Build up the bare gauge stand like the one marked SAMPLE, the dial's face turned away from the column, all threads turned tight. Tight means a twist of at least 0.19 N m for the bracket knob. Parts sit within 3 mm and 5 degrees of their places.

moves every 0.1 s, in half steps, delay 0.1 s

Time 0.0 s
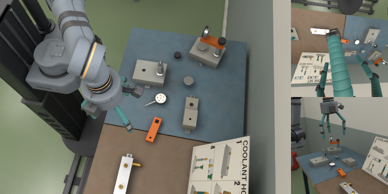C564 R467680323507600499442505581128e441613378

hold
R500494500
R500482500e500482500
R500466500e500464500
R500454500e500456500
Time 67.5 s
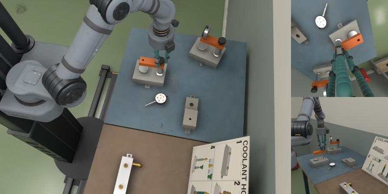C564 R505732405499600499400499501034e470620378

R500502500502544499500
R500500500500542500500
R500500500498528501500
hold
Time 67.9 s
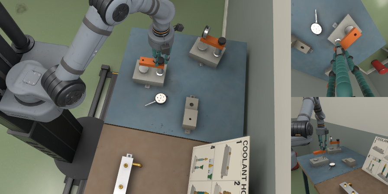C564 R505732405500600500405500532034e470620377

hold
R500500500500502500512
hold
hold
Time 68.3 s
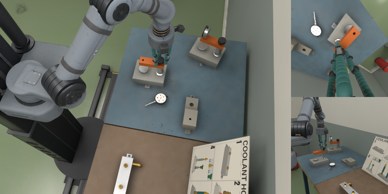C564 R505732405500600499407500536034e470620377

hold
hold
hold
R500500500500500500504
hold
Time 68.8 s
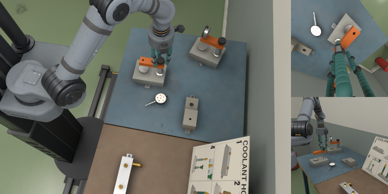C564 R505732405500600499407500537046e470620377

hold
hold
hold
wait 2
R500478500
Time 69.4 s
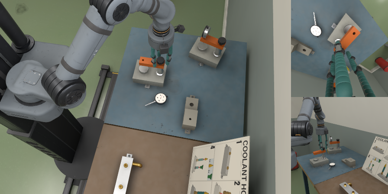C564 R505732405500600499407500536050e470620377

R500456496500496500507
R497448480498474505500
R494456462493450511513
R497482452491434516500
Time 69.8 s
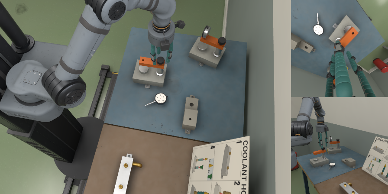C564 R504724403498600499404499529055e467616375

R498508448492426518507
R494524449493422522500
R493528452496420523509
R497530456498420524500
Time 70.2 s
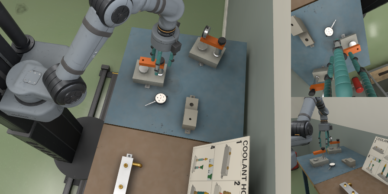C564 R503724392488599490404485476070e471617373

R496532459501422525508
R496532459504424528500
R496532459505424530509
R496534461507424531500
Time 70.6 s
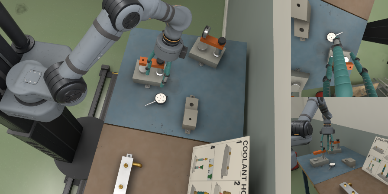C564 R502730382477595480439470427081e478624374

R494538462508426533511
R495546463511428534500
R496550467512434532507
R498552477509452524500
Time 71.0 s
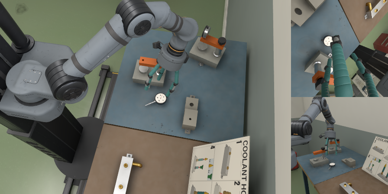C564 R501739374466590471497468405095e486634376

R500548487506470515500
R500532496503486508500
R500516500
R500506500
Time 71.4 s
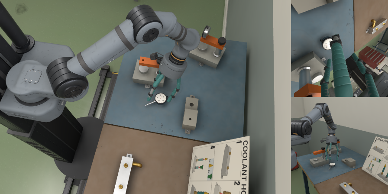C564 R500749370462586466525475407098e491643378

hold
hold
hold
hold
R502516499502498499494
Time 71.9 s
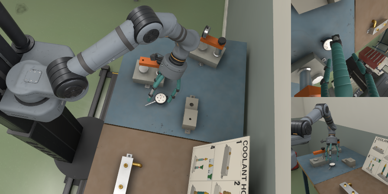C564 R500749370462586466525474407098e491644378

R503532497502498499486
R503542497
R502542499500500500489
R501532502
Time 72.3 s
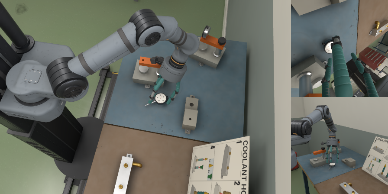C564 R501755370463587467526475407086e492648379

R503518501
hold
hold
hold
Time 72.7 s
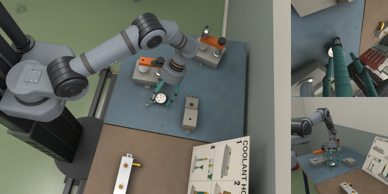C564 R501760370462586467526475407083e493652379

hold
R498500501500500500470
R500500500500502500500
R500500500
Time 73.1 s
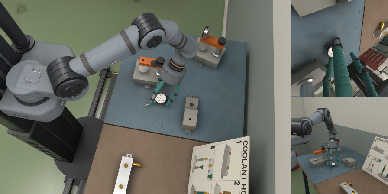C564 R501760370463587467526475407081e493652379

hold
hold
hold
hold
